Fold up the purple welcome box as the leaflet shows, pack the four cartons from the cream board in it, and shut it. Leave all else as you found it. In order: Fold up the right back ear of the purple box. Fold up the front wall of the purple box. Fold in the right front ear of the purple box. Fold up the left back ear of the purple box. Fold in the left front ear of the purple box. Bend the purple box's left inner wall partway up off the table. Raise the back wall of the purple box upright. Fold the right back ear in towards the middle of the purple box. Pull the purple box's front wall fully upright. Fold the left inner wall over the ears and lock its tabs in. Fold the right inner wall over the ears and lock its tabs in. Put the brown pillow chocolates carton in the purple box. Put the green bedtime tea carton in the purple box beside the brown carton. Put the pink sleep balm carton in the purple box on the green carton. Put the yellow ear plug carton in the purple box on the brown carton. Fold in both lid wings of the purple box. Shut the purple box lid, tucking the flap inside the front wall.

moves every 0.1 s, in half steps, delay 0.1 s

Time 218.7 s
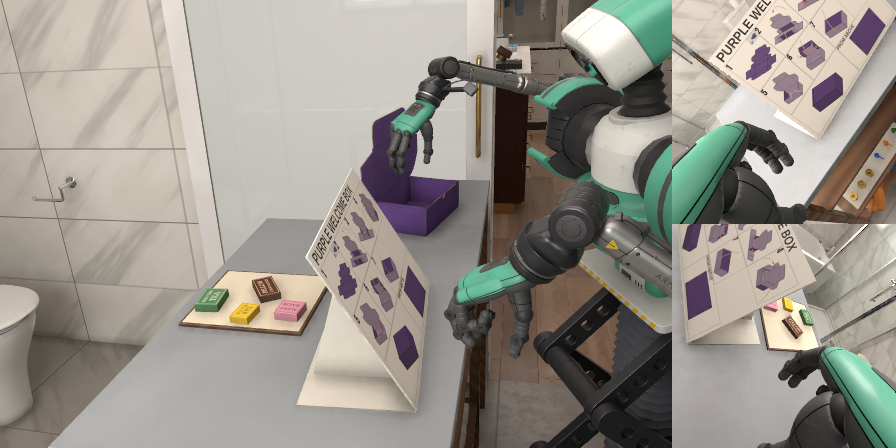C523 R536613596498600505419501442069t515505625i524589625m507588626r490540567l479540559e635583623 L540618421501600499579499439040t515481625i524426625m507426625r490460566l479461559e623611376

R497554499e508504485 L498554501501500497500e492562501
R497554499e508516485 L498556501e492564502
R500550500500500500500e506522485 L500550500e492560502
R502542499e504530486 L502542499e490556501
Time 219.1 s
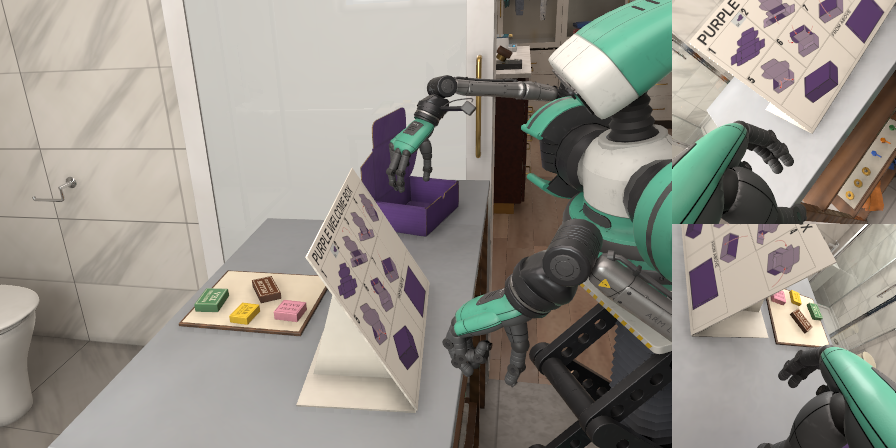C523 R536624596499600505419502442069t515505625i524589625m507588626r490540567l479540559e636585620 L540630420502600500579498439040t515481625i524426625m507426625r490460566l479461559e621624376

R502542499e502534487 L502540499e488556502
R500540500e504534486 L500538500e488556502
R501534502e503534484 L500534500e487552500
R503522501e503538484 L503522501e482546495
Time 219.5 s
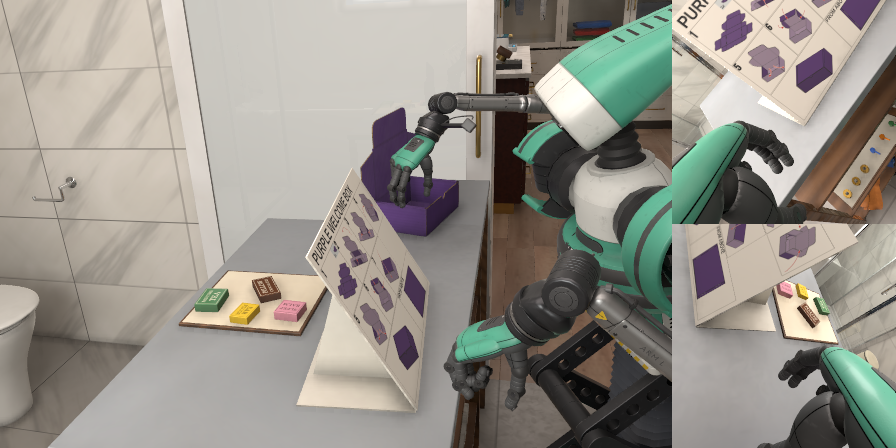C523 R536632596499600505419502442069t515505625i524589625m507588626r490540567l479540559e637593616 L540638420502600500579498439040t515481625i524426625m507426625r490460566l479461559e619636377

R504508501501500502500 L504506501499500503500
hold
hold
hold
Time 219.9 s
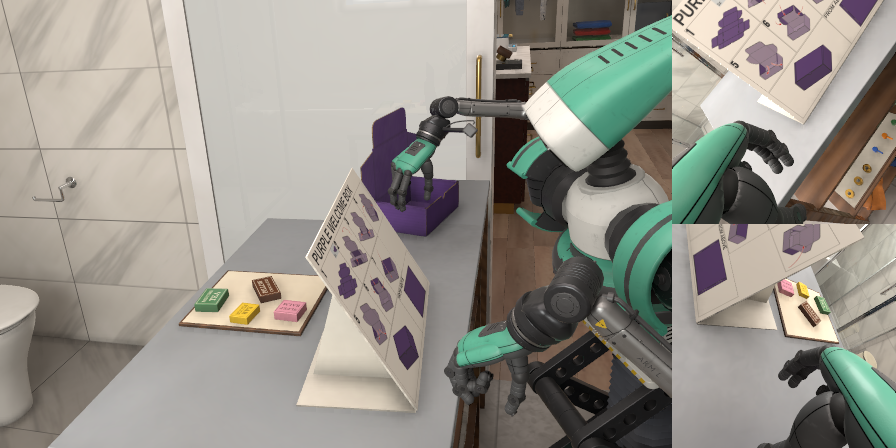C523 R536632596497600505419501442069t515505625i524589625m507588626r490540567l479540559e637596615 L540638420500600499579499439040t515481625i524426625m507426625r490460566l479461559e618640376

hold
R454512496
R412522493500498500500t500504500i500497500m499498499r500500499
R389528490t500501500i500499500m499500500
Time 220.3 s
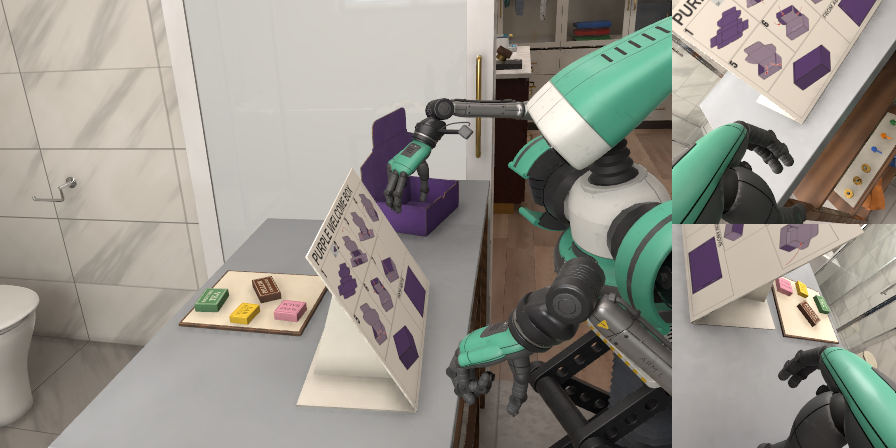C523 R528634595498600505419501441068t515505625i524588625m507588625r490540567l479540559e629595619 L540638420501600499579499439040t515481625i524426625m507426625r490460566l479461559e618640376

R390530492500498500500t500504500i500497500m500498500
R392528491t500499500i500501500m500501500
R392526491501498502500
R391526487m500501500 L500500500
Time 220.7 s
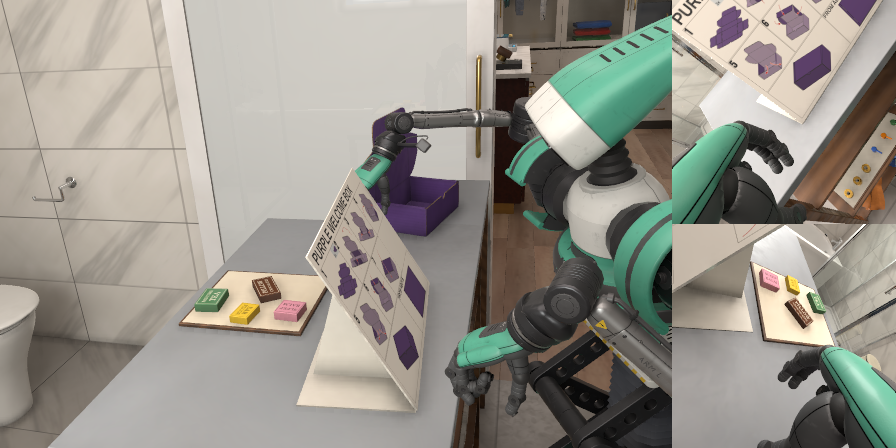C523 R502641594498600505420502440067t515506625i524588625m506588625r490540566l479540559e604599625 L540638420501600499579499439040t515481625i524426625m507426625r490460566l479461559e618640376

R393526480499500503500
R394522471499502503500
R396518464501504502500
R399516455501506502500
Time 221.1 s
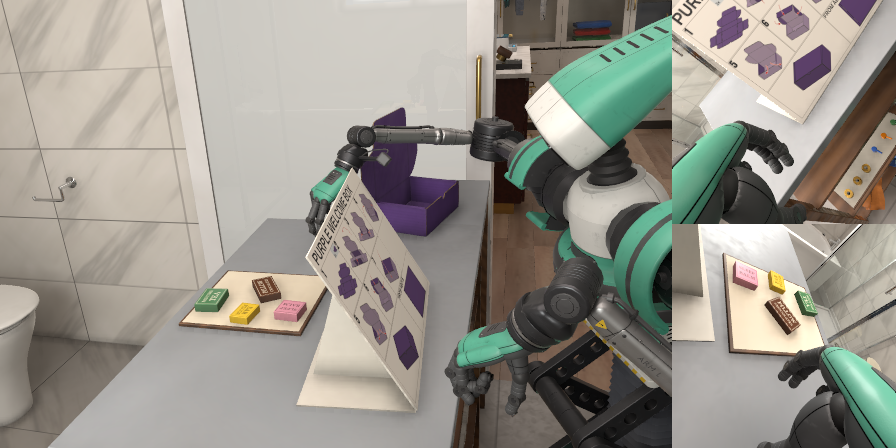C523 R483645589498600505420501441067t515506625i524588625m506588625r490540566l479540559e581610623 L540638420501600499579499439040t515481625i524426625m507426625r490460566l479461559e618640376

R403512447501506502500
R407508440498508501500e404530449
R411508432498510501500
R420504423498516501500
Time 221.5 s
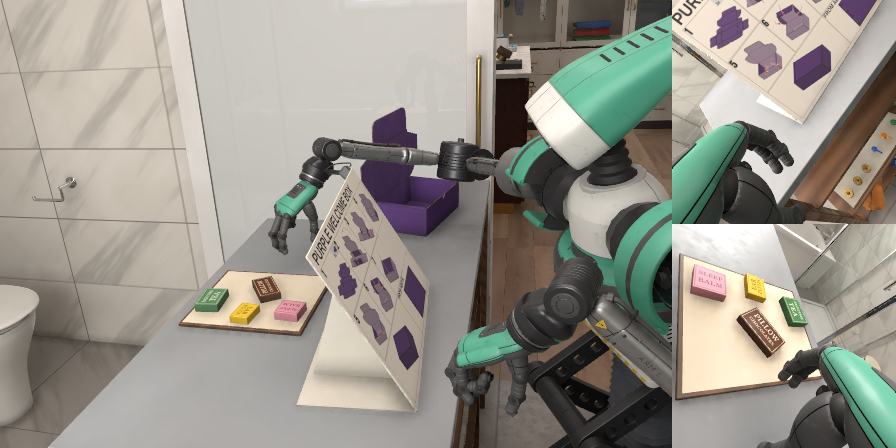C523 R463647577499600504416501445067t515506625i524588625m506588625r490540566l479540559e560617613 L540638420501600499579499439040t515481625i524426625m507426625r490460566l479461559e618639376

R432504413498522501500
R450500405496528501500
R468502403494532500500
R482516424494526500500
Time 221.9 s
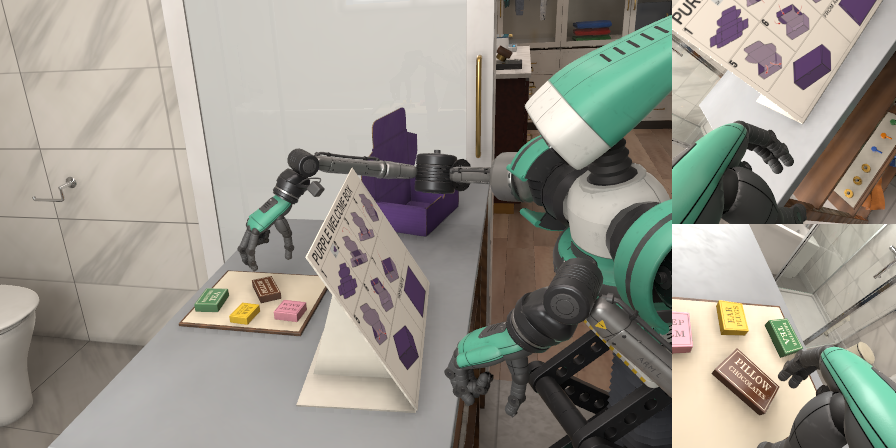C523 R451649556501600500407501464067t515506625i524588625m506588625r490540566l479540559e548620601 L540638420501600499579499439040t515481625i524426625m507426625r490460566l479461559e618639376

R491532452496516501500
R498528480
R500512494500502500500
hold
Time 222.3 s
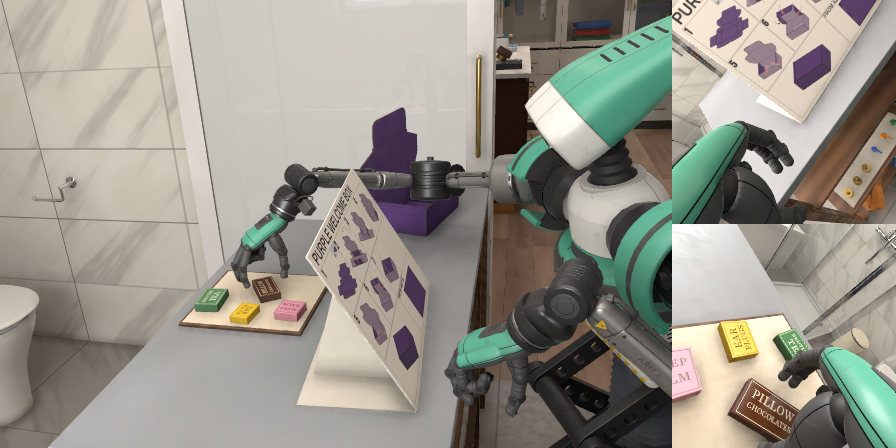C523 R450653551501600499405500469067t515506625i524588625m506588625r490540566l479540559e546622599 L540638420501600499579499439040t515481625i524426625m507426625r490460566l479461559e618640376

R500498500
R500500500t500502500i500497500m500497500
R503514497500502500500t500504500i500495500m500495500
R506526494i500495500m500495500
R504526494500502500500t500504500i500495500m500495500
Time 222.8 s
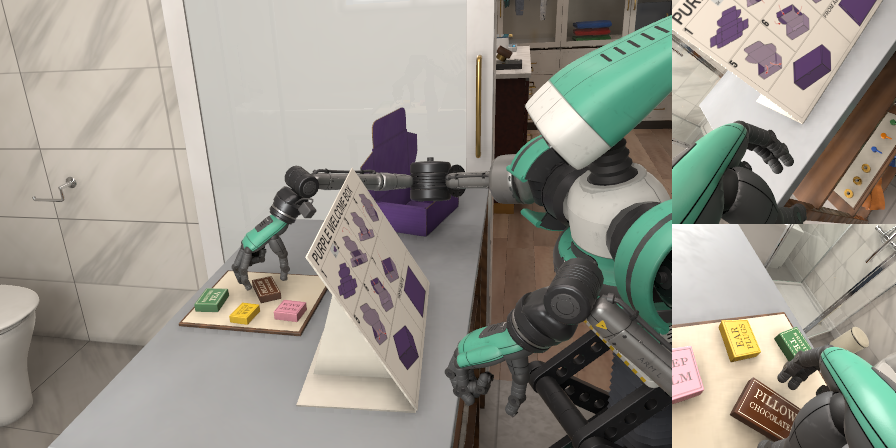C523 R451656551501600499405500470060t515509625i524584625m506584625r490540566l479540559e546623599 L540638420501600499579499439040t515481625i524426625m507426625r490460566l479461559e618640376

R501518497t500504500i500495500m500495500e501500504
Rt500504500i500495500m500495500
Rt500504500i500495500m500495500
Rt500504500i500495500m500495500
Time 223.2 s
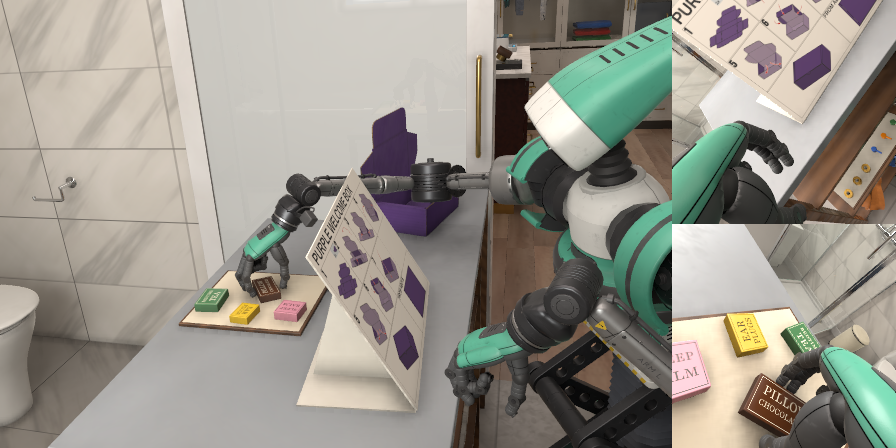C523 R451658550501600499405500470048t515514625i524577625m506577625r490540566l479540559e546623599 L540638420501600499579499439040t515481625i524426625m507426625r490460566l479461559e618640376

Rt500504500i500495500m500495500
Rt500504500i500495500m500495500
Rt500504500i500495500m500495500
Rt500502500i500499500m500499500
Rt500507499i500498499m500498499r500500499
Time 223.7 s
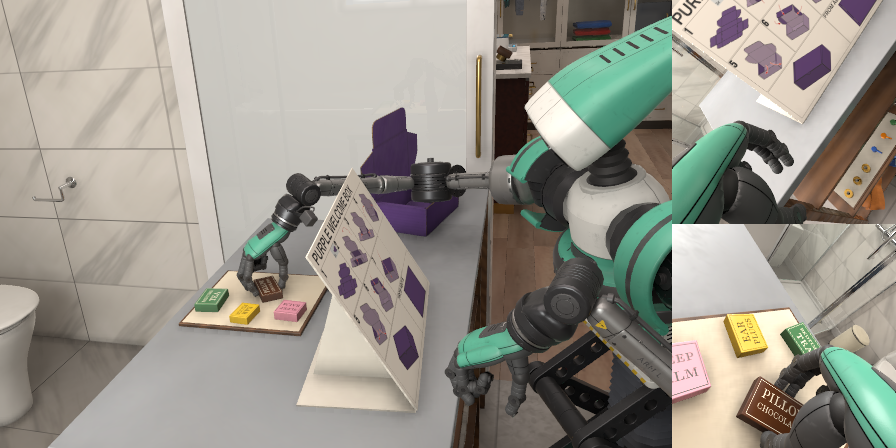C523 R451658550501600499405500470043t515515625i524573626m506573626r490540566l479540559e546623599 L540638420501600499579499439040t515481625i524426625m507426625r490460566l479461559e618640376

Rt501512498i499497499m500496498r500500497l500500497
Rt501513498i499495499m500495498
Ri499493499m500493498r500500497l501500497
Rr500500497l501501498
Rl501501498
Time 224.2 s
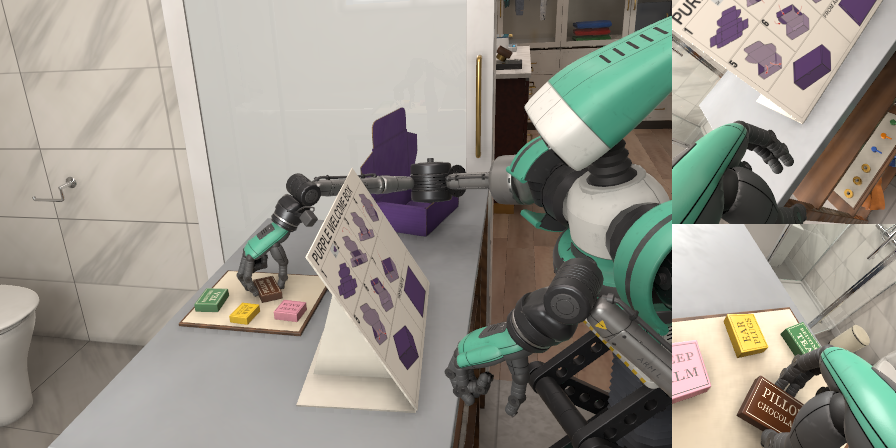C523 R451658550501600499405500470041t515517624i523573625m506573625r490540562l479540555e546623599 L540638420501600499579499439040t515481625i524426625m507426625r490460566l479461559e618640376

R500494500t500512498r500500497l500500498
R501468504l500500498
R504442511500496500500r500501497l500500498
R510442543500482500500
R518462574500470500500r500501498l500501498
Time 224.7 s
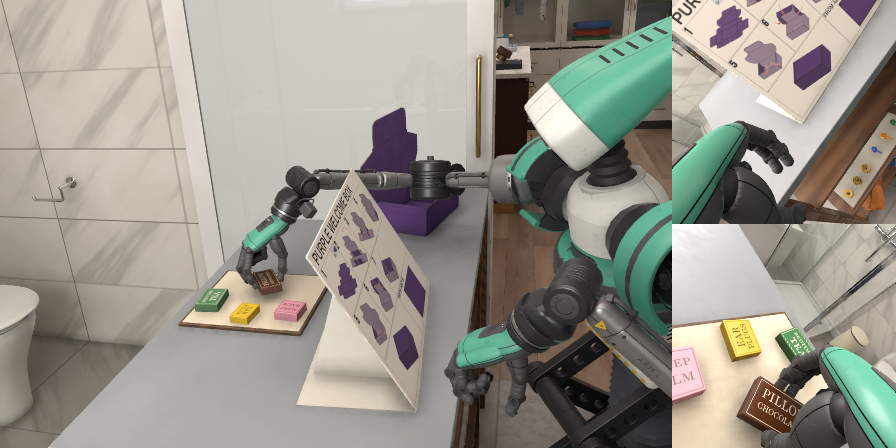C523 R452649554501600500406501465041t515517624i523573625m506573625r490541558l479540553e547620601 L540638420501600499579499439040t515481625i524426625m507426625r490460566l479461559e618640376

R531476595500464500500
R546484596500464500500i500494499r500501499
R566484586500466500500
R583480574500472500500
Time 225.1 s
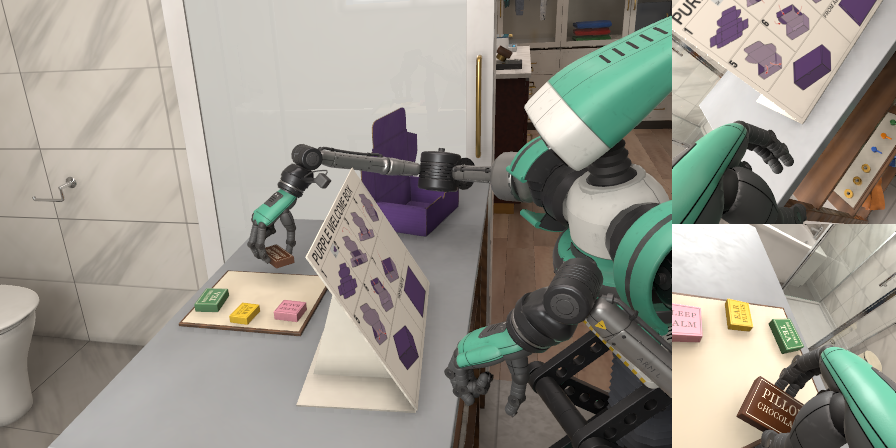C523 R459646571500600499417500445041t515517624i524572625m506573625r490541557l478541551e557618611 L540638421501600499579499439040t515481625i524426625m507426625r490460566l479461559e618640376

R594478564500476500500r499501499
R600478556499478498500
R601478553499482498500
R601480553501484497500
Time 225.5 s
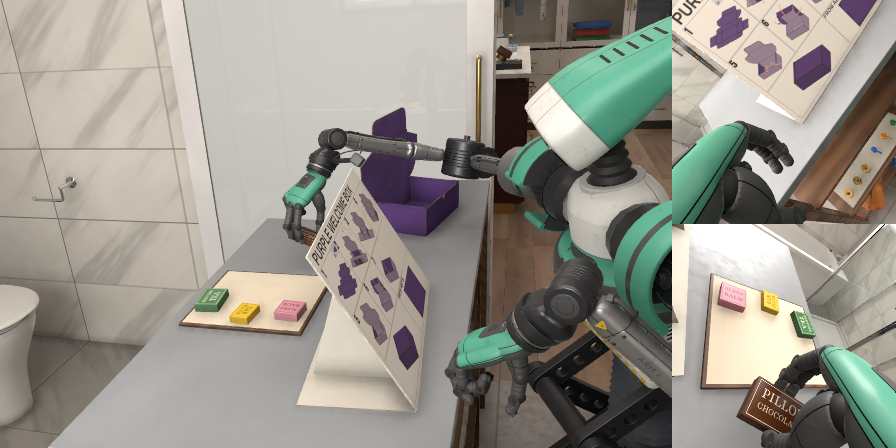C523 R479641584500600499427499431041t515517624i524572625m506573625r490542556l478541551e576612621 L540638420501600499579499439040t515481625i524426625m507426625r490460566l479461559e618640376

R601482553501488497500
R601482553499490498500e605446518
R601482553499492498500
R601484553
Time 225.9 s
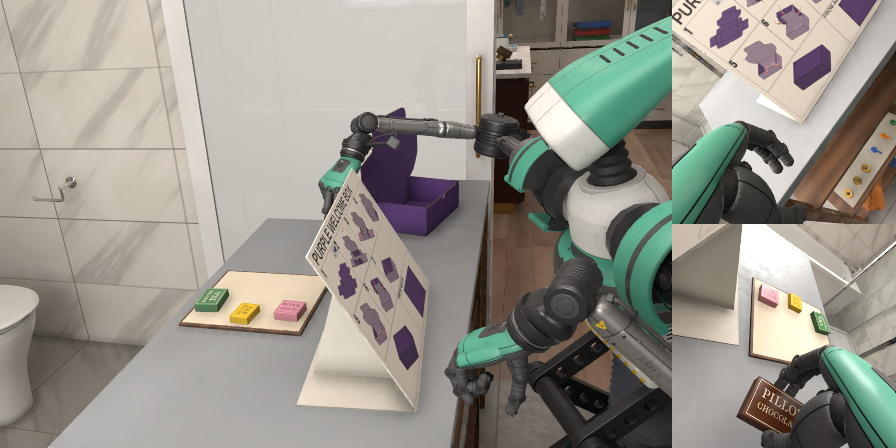C523 R503637596499600500434499425041t515517624i524572625m506573625r489542556l478541551e598601625 L540638420501600499579499439040t515481625i524426625m507426625r490460566l479461559e618640376

R602486555
R601486558499498498500
R594488564499496498500t502512498r500501499
R587490575501494496500
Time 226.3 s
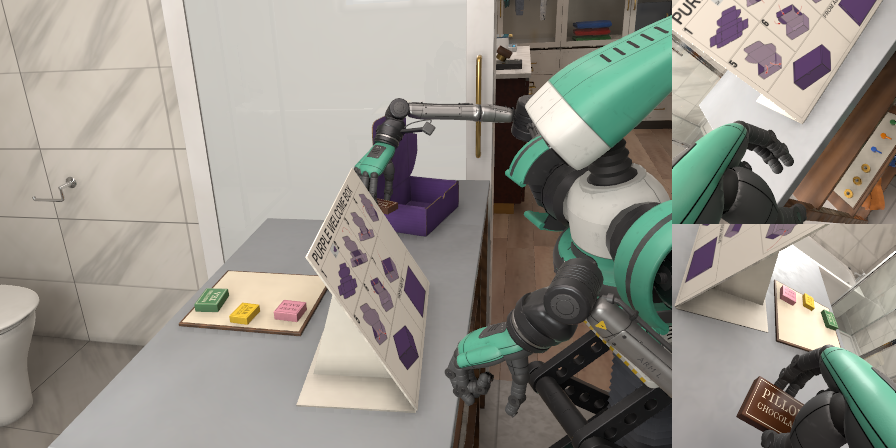C523 R521634606499600500435499424041t515517624i524572625m506573625r489542556l478541551e619594622 L540638420501600499579499439040t515481625i524426625m507426625r490460566l479461559e618640376

R575494587501494496500
R563498597499492498500
R554500602499490498500
R549500606501490497500
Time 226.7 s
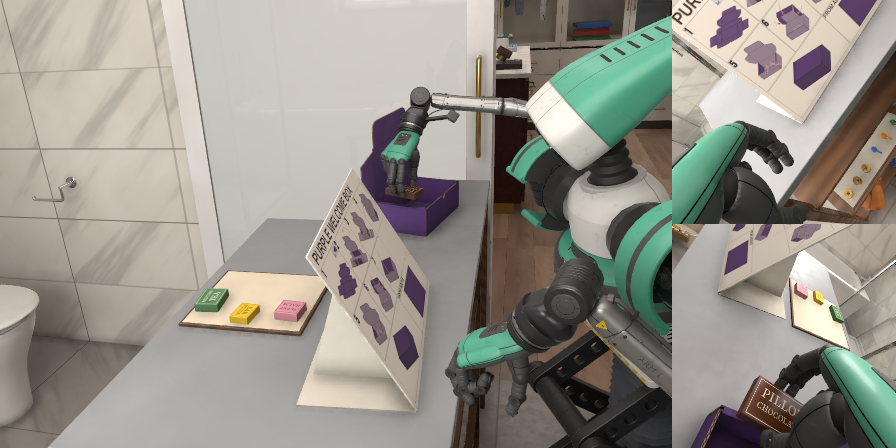C523 R536632625500600499439499420041t516517624i524572625m506573625r490543556l478541551e626595620 L540638420501600499579499439040t515481625i524426625m507426625r490460566l479461559e618640376

R547500607501490497500
R547504605501490497500
R541522594501492497500
R534542577501494497500
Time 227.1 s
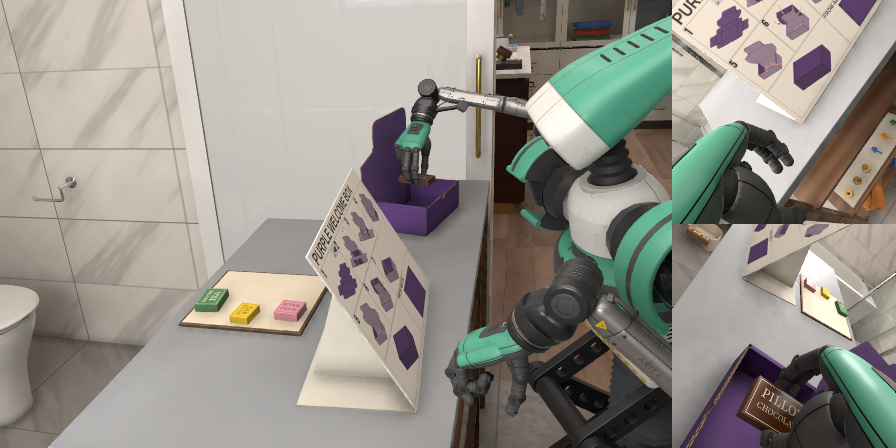C523 R547633646500600499445499416041t516517624i524572625m506573625r490543556l478541551e622596622 L540638420501600499579499439040t515481625i524426625m507426625r490460566l479461559e618640376

R519564546501496497500
R508580518
R501588504
R500584500
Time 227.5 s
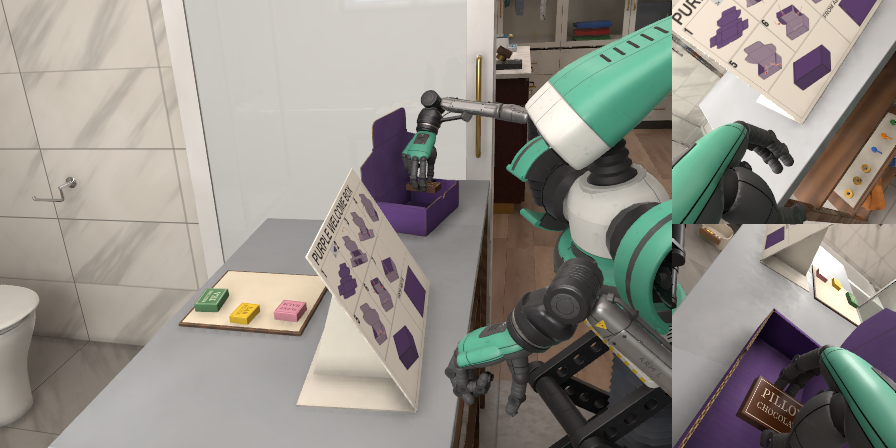C523 R550650655501600499447500415041t516517624i524572625m506573625r490543556l478541551e620600623 L540638420501600499579499439040t515481625i524426625m507426625r490460566l479461559e618640376

R499564498
R502538499
R502516499t500513498
hold
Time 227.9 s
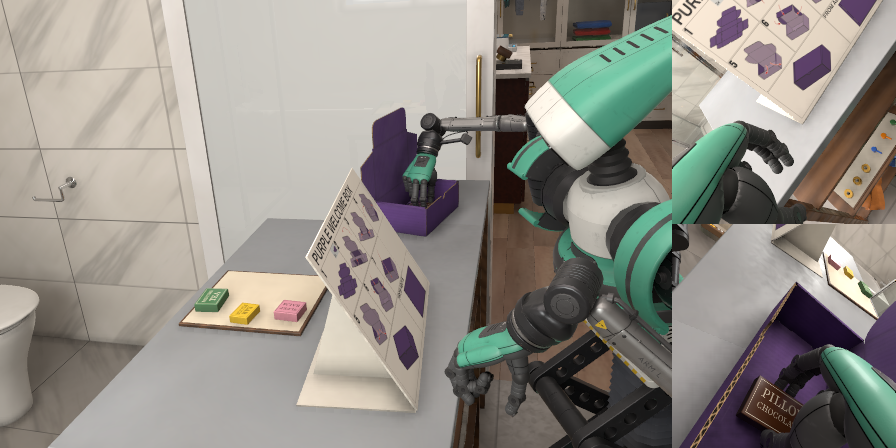C523 R551659654501600500447500415040t516517624i524572625m506573625r490543556l478541551e620601623 L540638421501600499579499439040t515481625i524426625m507426625r490460566l479461559e618640376

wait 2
Rt500506499i500497499m500497499
Rt500499500i500499500m500499500
Ri500501500m500501500
Rt500499500i500502500m500502500
Rt500499500i500503500m500503500
Rt500498500i500503500m500503500
Rt500492500i500509500m500510500r500498504l500500502
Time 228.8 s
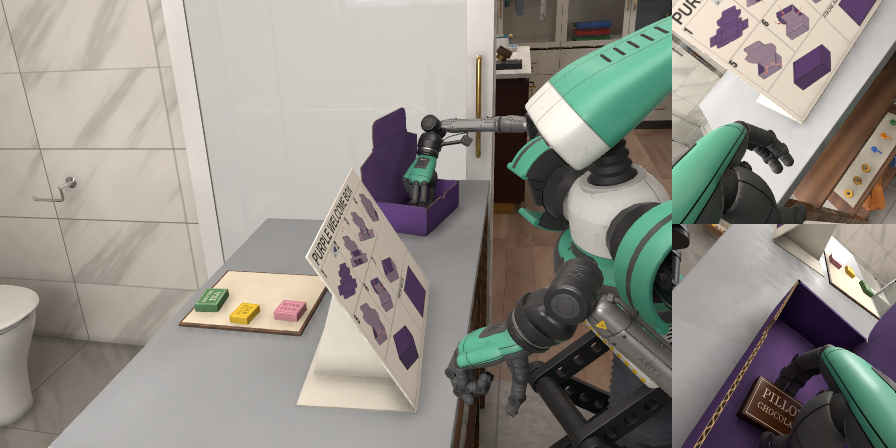C523 R551659654501600500447500415045t516515624i524575625m507575625r490543556l478541551e620601623 L540638420501600499579499439040t515481625i524426625m507426625r490460566l479461559e618640376

Rt500490500i500513500m500513500r500499504l500499503
Rt499493500r500498507l501498506
hold
Rr500500504l500500503
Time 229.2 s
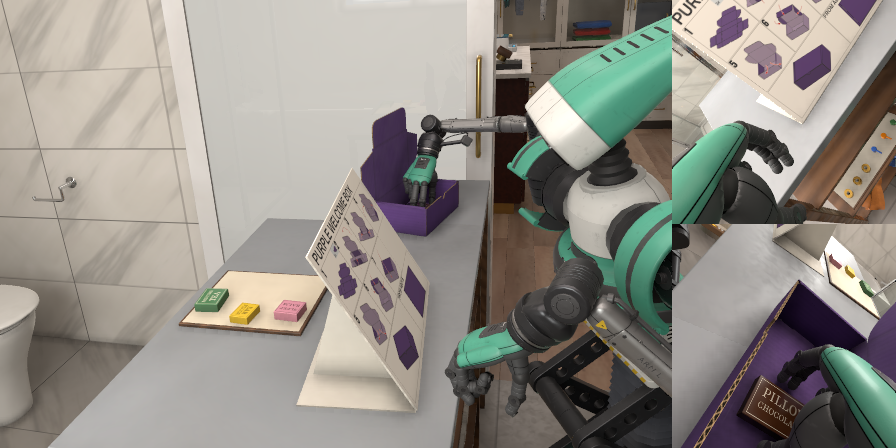C523 R551659654501600500447500415067t515506624i524587625m507588625r490541561l478540555e620601623 L540638420501600499579499439040t515481625i524426625m507426625r490460566l479461559e618640376

Rr500500502l500500502
R500494500r500500502l500500502
R500484500
R500462500r500500502
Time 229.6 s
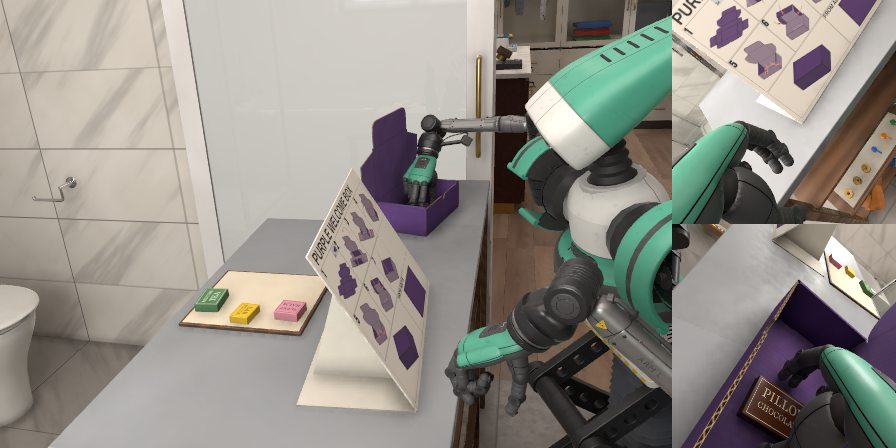C523 R551659654501600500447500415068t515505624i524588625m507588625r490541565l478540559e620601623 L540638420501600499579499439040t515481625i524426625m507426625r490460566l479461559e618640376

R500436500
R499416498
R499408496
R490420476
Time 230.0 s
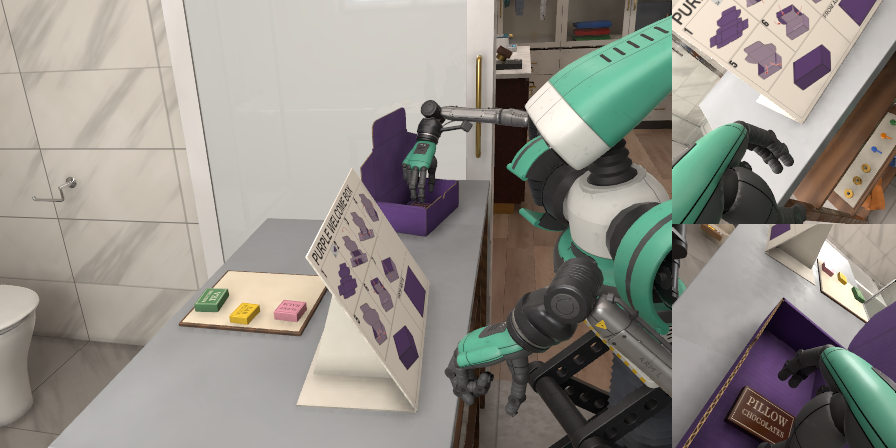C523 R550644654501600500447500415068t515505624i524588625m507588625r490541566l478540559e620598623 L540638420501600499579499439040t515481625i524426625m507426625r490460566l479461559e618640376

R473444444
R460468414
R453484402498502501500
R450494398498502501500
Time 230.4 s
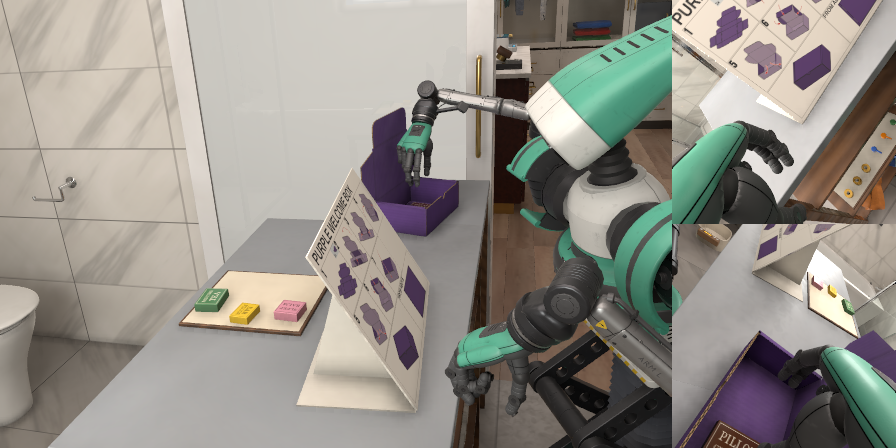C523 R543634639501600500447501415068t515505624i524588625m507588625r490541566l478540559e623597622 L540638420501600499579499439040t515481625i524426625m507426625r490460566l479461559e618640376

R450496397
R448500397
R444504398
R439512402
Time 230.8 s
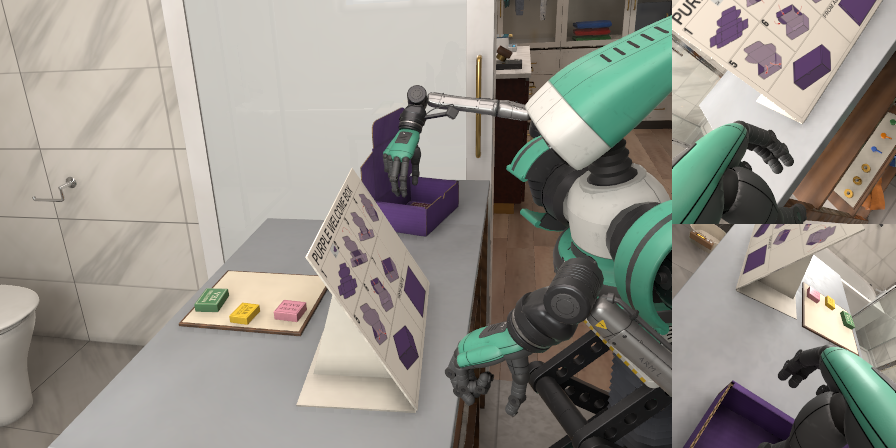C523 R533633620501600500447501415068t515505624i524588625m507588625r490541566l478540559e620597622 L540638420501600499579499439040t515481625i524426625m507426625r490460566l479461559e618640376

R434518408499498503500
R429522412501496502500
R426524415
R420524421498502501500
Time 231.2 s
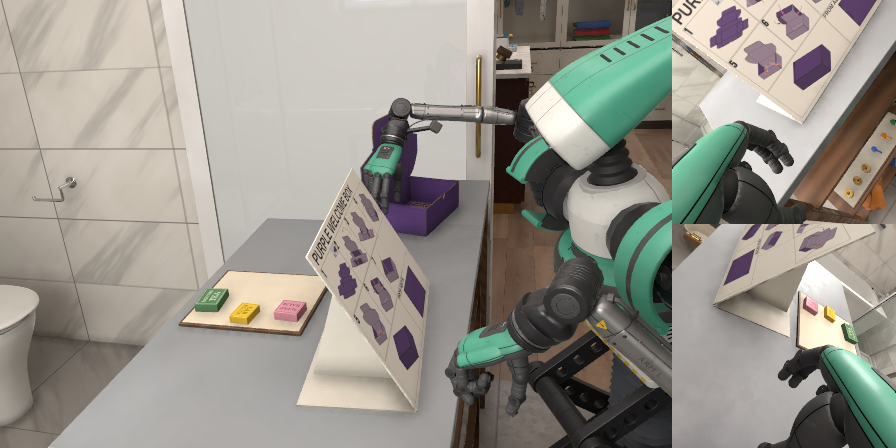C523 R519637601501600500448501414068t515505624i524588625m507588625r490541566l478540559e607599625 L540638420501600499579499439040t515481625i524426625m507426625r490460566l479461559e618640376

R414522429496508501500
R406518442494518500500
R400514457491528499500
R398510470489534499500
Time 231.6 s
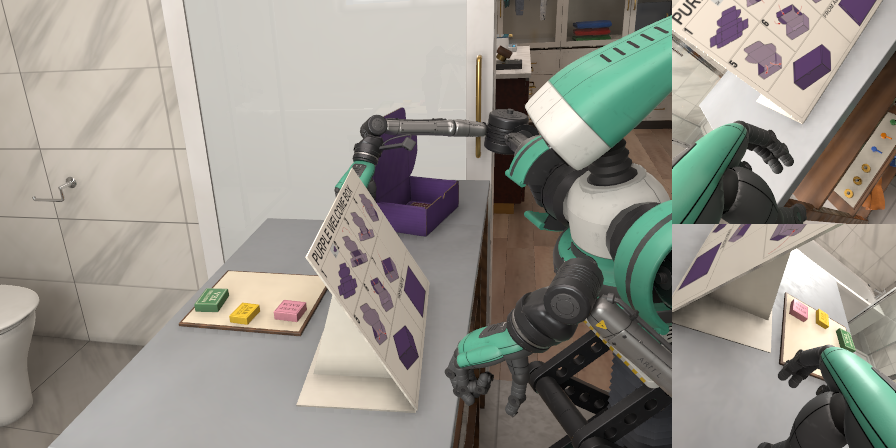C523 R500642587502600497441499419068t515505624i524588625m507588625r490541566l478540559e589606625 L540638420501600499579499439040t515481625i524426625m507426625r490460566l479461559e618640376

R401506480489538497500
R406504482489538497500
R407504480489538497500
R409504473489540499500
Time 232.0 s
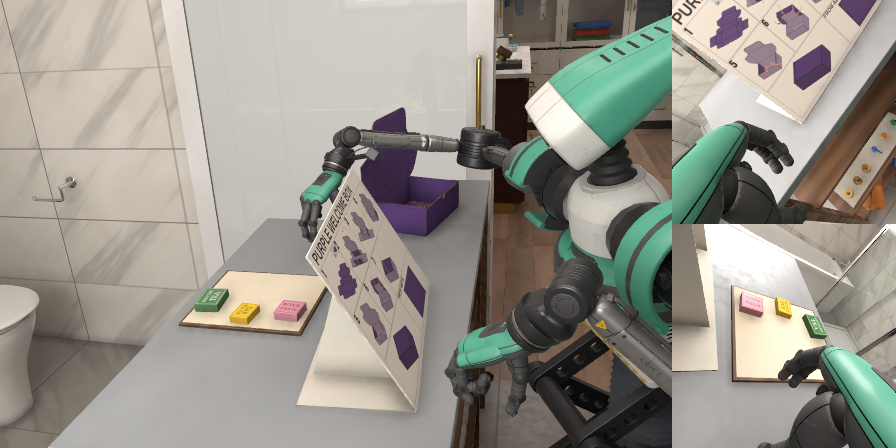C523 R479643582503599488422495437068t515505624i524588625m507588625r490541566l478540559e573613620 L540638420501600499579499439040t515481625i524426625m507426625r490460566l479461559e618640376

R410504464489540497500
R412504455489540497500
R412504444489538497500e435510456
R413506438491538497500
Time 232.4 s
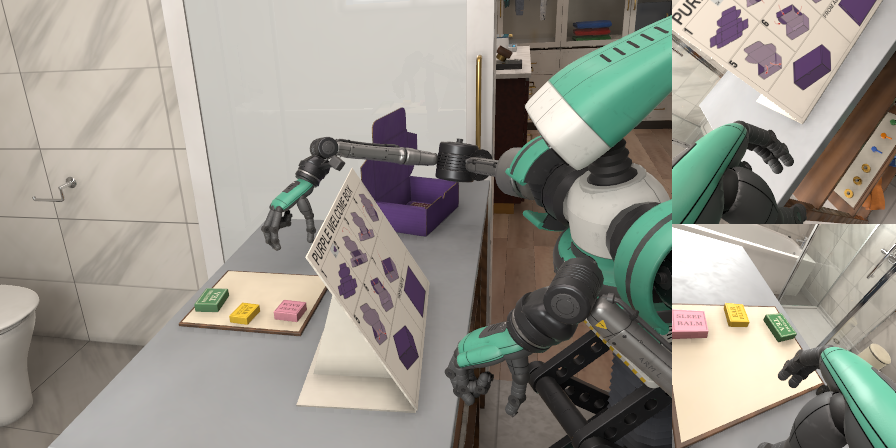C523 R461644573501598479408493462068t515505624i524588625m507588625r490541566l478540559e559617612 L540638420501600499579499439040t515481625i524426625m507426625r490460566l479461559e618640376

R414504437491540497500
R414506436491540497500
R414506436489540499500
R414506436489538499500
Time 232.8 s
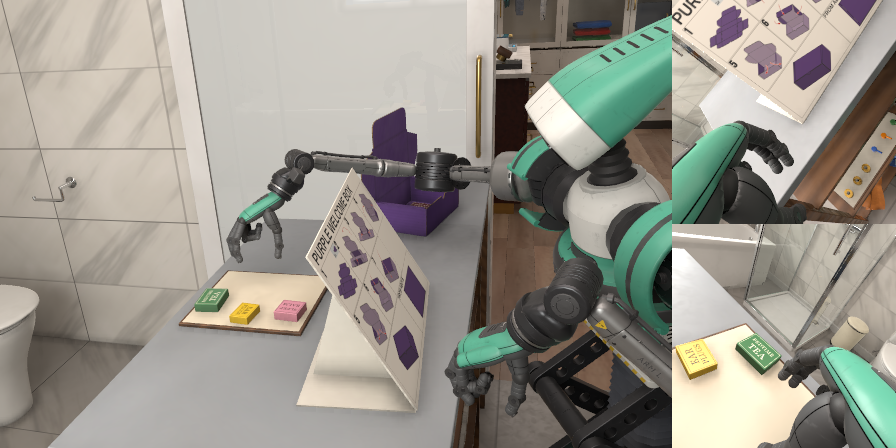C523 R442645559498596472401495489068t515505624i524588625m507588625r490541566l478540559e544618598 L540638420501600499579499439040t515481625i524426625m507426625r490460566l479461559e618640376

R416508437491538497500
R428518446492534496500
R450536464496524499500
R474538483498514501500
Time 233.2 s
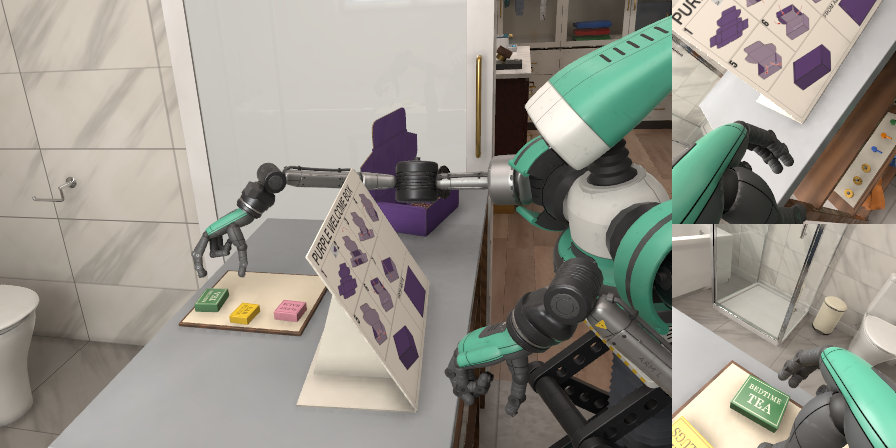C523 R425649546492594466401497515068t515505624i524588625m507588625r490541566l478540559e534618581 L540638420501600499579499439040t515481625i524426625m507426625r490460566l479461559e618640376

R489522497
hold
hold
hold
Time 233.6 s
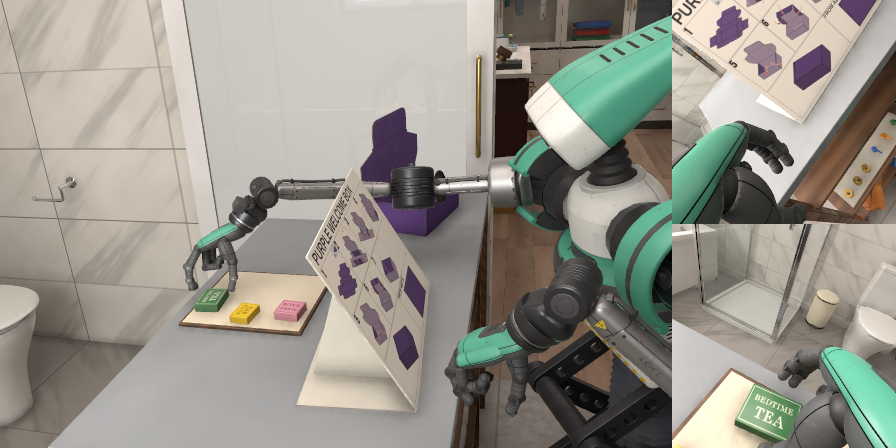C523 R423652545491594466402497518068t515505624i524588625m507588625r490541566l478540559e534618579 L540638420501600499579499439040t515481625i524426625m507426625r490460566l479461559e618640376

R499516503t500505500i500494500m500495500
R497530503
R497530503t500505500i500494500m500495500
R499518503t500504500i500495500m500495500
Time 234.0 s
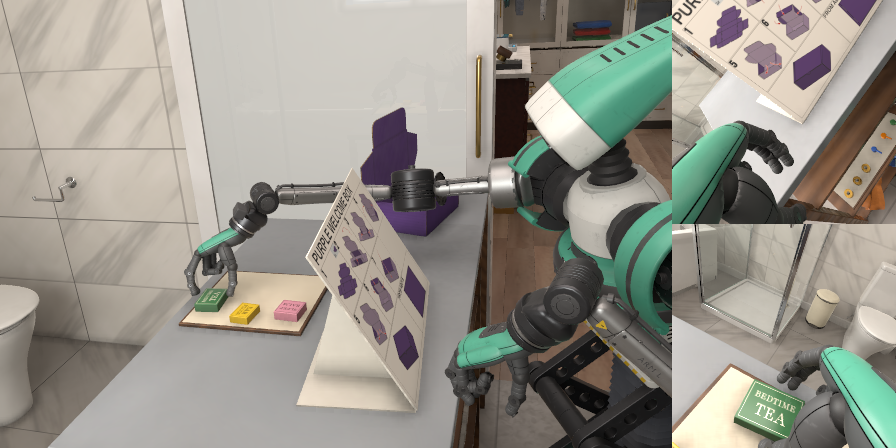C523 R423656546491594466402497518058t515510624i524583625m507584625r490541566l478540559e534620578 L540638420501600499579499439040t515481625i524426625m507426625r490460566l479461559e618640376

R500508500t500504500i500495500m500495500
Rt500504500i500495500m500495500
Rt500504500i500495500m500495500
Rt500504500i500495500m500495500
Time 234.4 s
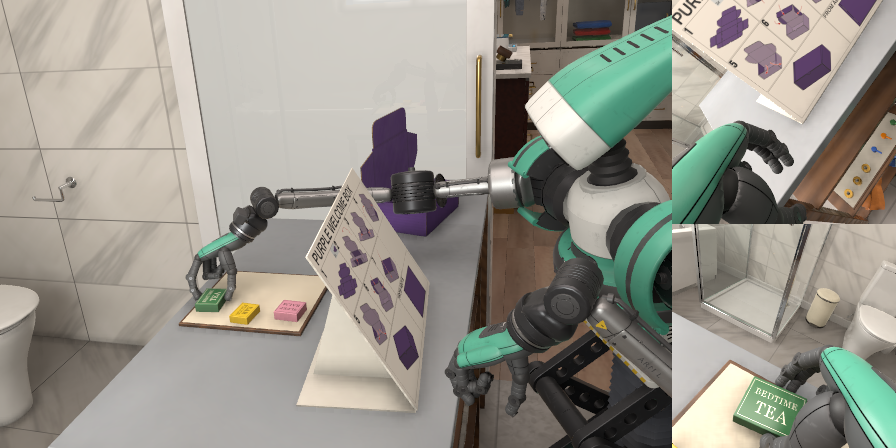C523 R423658546491594466402497518048t515514624i524577625m506577625r490541566l478540559e534621578 L540638420501600499579499439040t515481625i524426625m507426625r490460566l479461559e618640376

Rt500499500i499500500m500495500
Rt500502500i499500500m500499500
Rt500507499i499498499m500499499r500500499
Rt501512499i500495500m500497499r500500497l501500498
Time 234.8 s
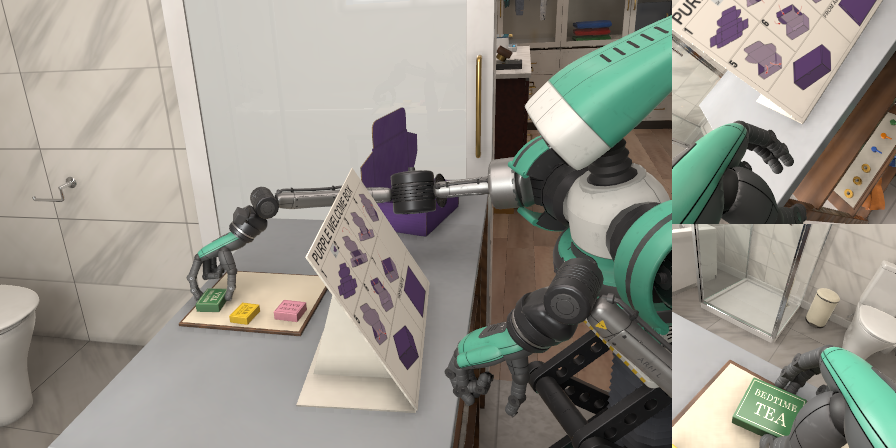C523 R423658546491594466402497518046t515515624i523576625m507576625r490541565l478540559e534621578 L540638420501600499579499439040t515481625i524426625m507426625r490460566l479461559e618640376

Rt501513499i500494500m500495499
Ri500493500m500494499r500500497l501501497
Ri499492499m499493499r500500497
Rt501512498l501500498
Rr500500497l500500498
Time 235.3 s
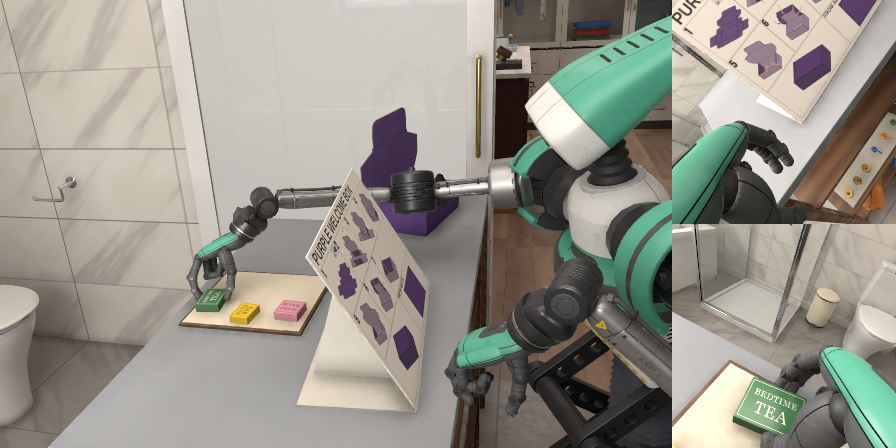C523 R423658546491594466402497518045t515515625i524575626m506575625r490541562l479540556e534621578 L540638420501600499579499439040t515481625i524426625m507426625r490460566l479461559e618640376

R503494501
R503468503i500494499r500501497l500500498e501482508
R509442508e503472516
R533442529r500501497l500501498e519482551
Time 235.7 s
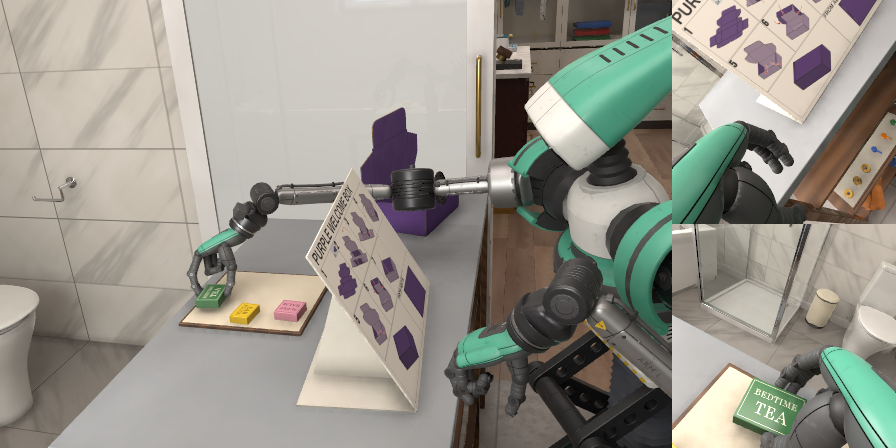C523 R423652546490594466402496518045t515515624i524575626m506575625r490541559l479540553e534618580 L540638420501600499579499439040t515481625i524426625m507426625r490460566l479461559e618640376

R558458555500496500500
R575476575
R580482579500494500500r500501499l500501499
R582488578499494498500
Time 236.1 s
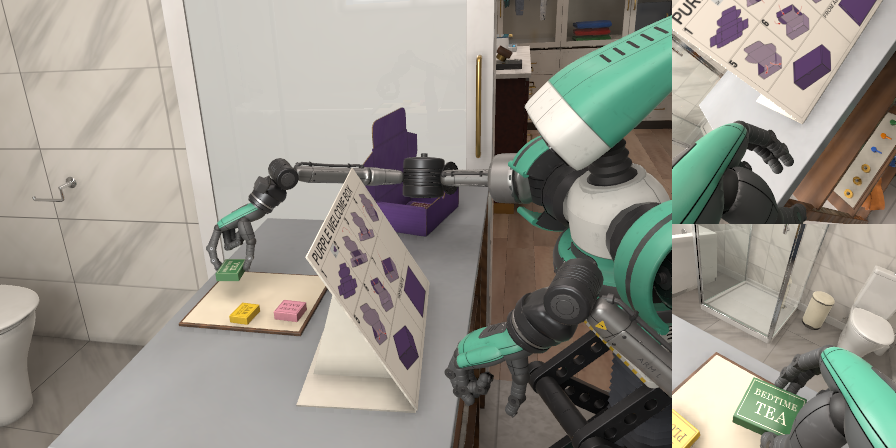C523 R440645561491594466401496515045t515515624i524575626m506575626r490542557l478542551e545618599 L540638421501600499579499439040t515481625i524426625m507426625r490460566l479461559e618640376

R582486578499494498500
R584486578499494498500
R586486577499494498500
R590486570500494500500
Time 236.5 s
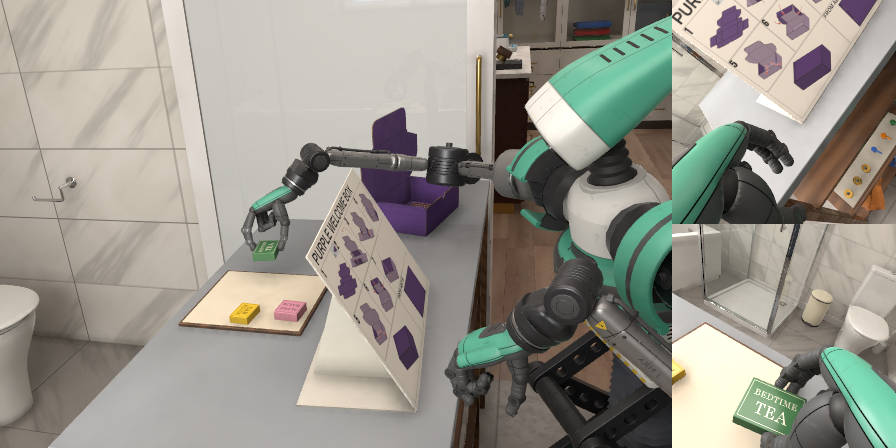C523 R458642577493594466401496512045t515515624i524575626m506575626r490542556l478542551e562616614 L540638420501600499579499439040t515481625i524426625m507426625r490460566l479461559e618640376

R594482558
R602478536499496498500
R607474513499498498500
R610474496499500498500
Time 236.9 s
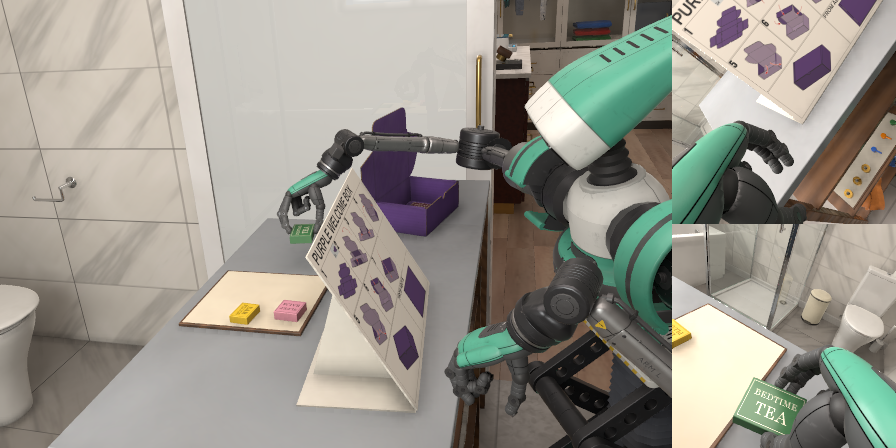C523 R476638583493594466401496510045t515515624i524575626m506575626r490542556l478542551e583609624 L540638420501600499579499439040t515481625i524426625m507426625r490460566l479461559e618640376

R610474489e602458515
R609476498499500498500e605464506
R606480516e613468497
R600488543499496498500e614472488
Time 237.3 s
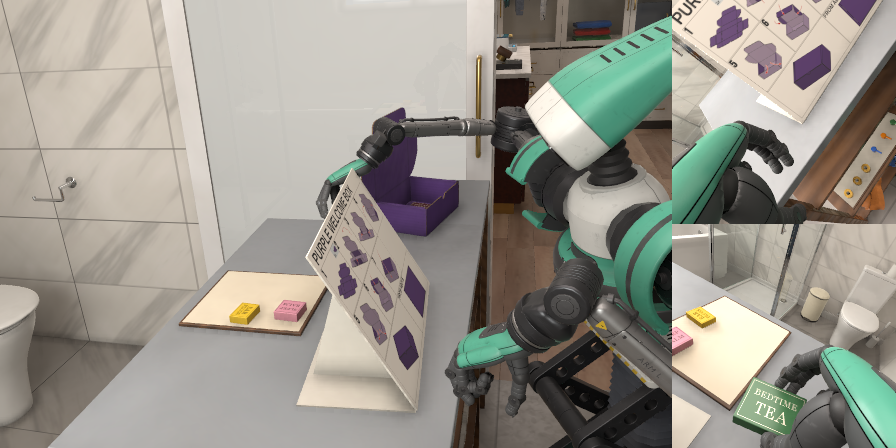C523 R499633583492594466401496511045t515515624i524575626m506575626r490542556l478542551e606600625 L540638420501600499579499439040t515481625i524426625m507426625r490460566l479461559e618640376

R590490563499492498500e608484482
R580496579499490498500e592498479
R571500588499490498500e575510478
R566500594499490498500e563516480
